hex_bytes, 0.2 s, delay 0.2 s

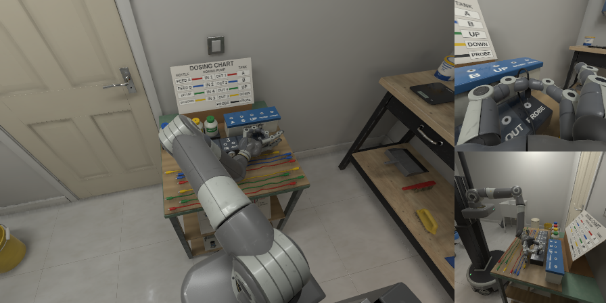R 173 784 790, 51 -4 86, 86 0 -51, 0, tips 0 -14 159, 30 94 176, 0 5 161, -30 94 176. Base. Head -28 50. Camera 1664, 0 77 64, 100 0 0

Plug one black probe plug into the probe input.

7BA7FA7FC800800800FFF800800800800800800800800800800800800800800800800800
